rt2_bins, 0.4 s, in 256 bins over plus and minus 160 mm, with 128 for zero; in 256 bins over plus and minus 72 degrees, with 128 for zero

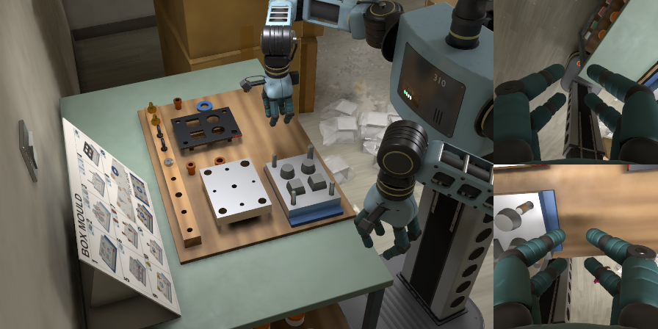R 368 -235 153, -1 0 -100, -19 -98 1, 20, tips 18 -18 131, 19 19 131, -19 18 131, -19 -18 131. L 421 280 247, -1 0 -100, 39 -92 0, 22, tips 19 19 131, 19 -19 131, -19 -19 131, -19 18 131. Base. Camera 890 765 1037, -29 -67 -68, -90 42 -4

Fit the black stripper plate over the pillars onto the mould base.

0 128 126 128 128 128 128 208 128 128 128 128 128 128 128 128 128 128 128 128 128 126 129 128 128 128 204 128 128 128 128 128 128 128 128 128 128 128 128 112 84 123
